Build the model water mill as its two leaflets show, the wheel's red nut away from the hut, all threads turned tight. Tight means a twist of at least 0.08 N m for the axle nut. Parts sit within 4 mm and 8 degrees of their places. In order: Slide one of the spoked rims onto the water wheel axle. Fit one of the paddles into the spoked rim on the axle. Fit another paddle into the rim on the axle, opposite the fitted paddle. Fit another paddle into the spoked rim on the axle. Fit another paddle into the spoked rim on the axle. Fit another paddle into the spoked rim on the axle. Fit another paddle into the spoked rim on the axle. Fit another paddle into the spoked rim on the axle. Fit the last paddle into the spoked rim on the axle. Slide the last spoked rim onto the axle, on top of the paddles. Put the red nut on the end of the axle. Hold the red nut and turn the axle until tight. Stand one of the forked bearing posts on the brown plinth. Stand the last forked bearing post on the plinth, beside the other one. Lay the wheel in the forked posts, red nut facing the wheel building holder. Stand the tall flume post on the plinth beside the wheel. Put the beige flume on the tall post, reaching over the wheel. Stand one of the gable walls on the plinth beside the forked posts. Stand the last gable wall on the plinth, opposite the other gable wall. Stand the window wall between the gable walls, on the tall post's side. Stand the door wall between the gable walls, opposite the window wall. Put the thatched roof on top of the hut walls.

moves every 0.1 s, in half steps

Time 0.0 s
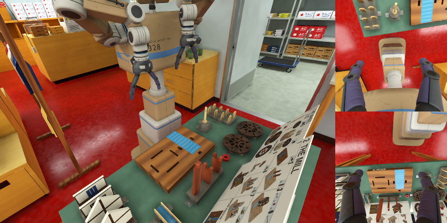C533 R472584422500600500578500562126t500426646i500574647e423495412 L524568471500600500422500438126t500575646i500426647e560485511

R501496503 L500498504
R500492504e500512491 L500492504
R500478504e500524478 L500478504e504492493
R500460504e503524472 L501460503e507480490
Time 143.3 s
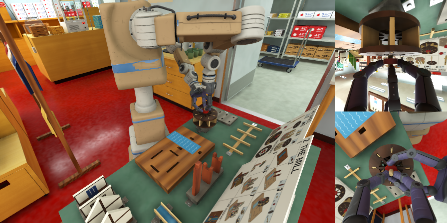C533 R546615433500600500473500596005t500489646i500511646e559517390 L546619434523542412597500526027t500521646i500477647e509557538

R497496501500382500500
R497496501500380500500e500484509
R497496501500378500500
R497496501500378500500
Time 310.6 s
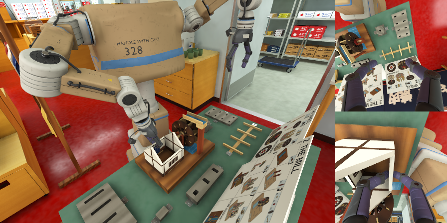C533 R483627380520596520429500571002t500490645i500509646e425532347 L573559424500600500587500549066t500542646i500459646e589476474

R499502502
R499504502
R497504501
R497504501t500511495i500485493
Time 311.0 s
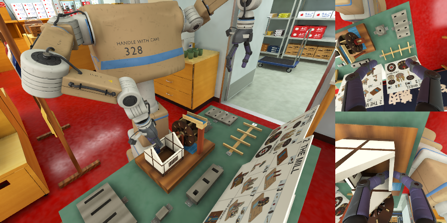C533 R483628380520596520429500571002t500490645i500509646e425532347 L573559424500600500587500549066t500542646i500459646e589476474

Rt500504498i500495498e504498502
Rt500499500i500501500
Rt500497500i500503500
Rt500495500i500504500
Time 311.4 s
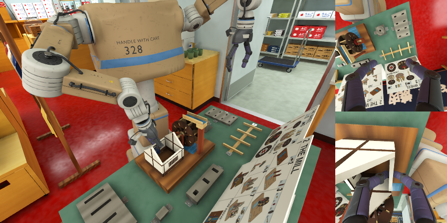C533 R483628380520596520429500571007t500488645i500511646e426532348 L573559424500600500587500549066t500542646i500459646e589476474

Rt500491500i500510500
Rt500493501
Ri500506501
R497494501
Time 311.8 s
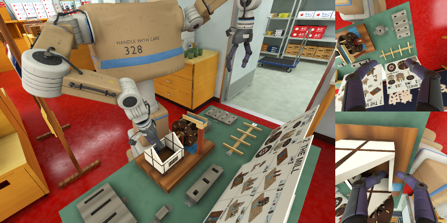C533 R483628380520596520429500571023t500480646i500520646e426532348 L573559424500600500587500549066t500542646i500459646e589476474

R497476501
R497454501t500494500i500506500
R491438500
R480432496
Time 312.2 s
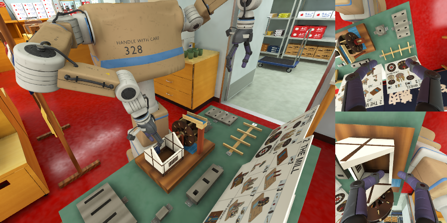C533 R482621379520596520430500571033t500475646i500524647e424527346 L573559424500600500587500549066t500542646i500459646e589476474

R455430483502498501500
R434434470
R424458451e415460489
R425490436e419480496
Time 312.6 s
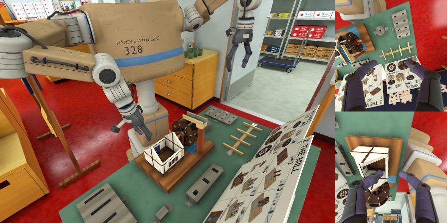C533 R471608373520596520429500570036t500473646i500526647e410518344 L573559424500600500587500549066t500542646i500459646e589476474

R428516417e423500500
R435532405e439510504
R442540404500500500500e460514504
R446538409
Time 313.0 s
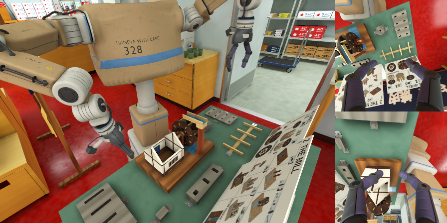C533 R457614355520596521429499570036t500473646i500526647e396518344 L572559423500600500587500549066t500542646i500459646e589476474

R455530427
R469516447496502500500
R482506475
R492500494
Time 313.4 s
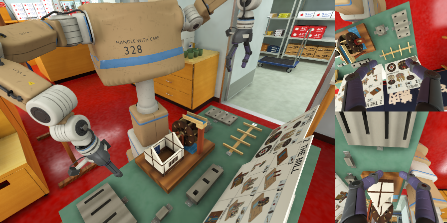C533 R450619343520596520429500571036t500473646i500526647e393520345 L572559423500600500587500549066t500542646i500459646e589476474

hold
hold
hold
R501498503
R503498504
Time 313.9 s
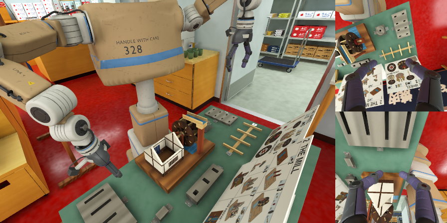C533 R450619343520596520429500571036t500473646i500526647e393520345 L572559424500600500587500549066t500542646i500459646e589476474

hold
hold
hold
B500498503
B499493512
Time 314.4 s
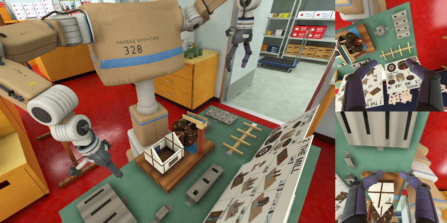C533 R451619342520596520429500570036t500473646i500526647e393520345 L572559424500600500587500549066t500542646i500459646e589476474

B499486525
B499479538
R496498500 B499473550
B499467560
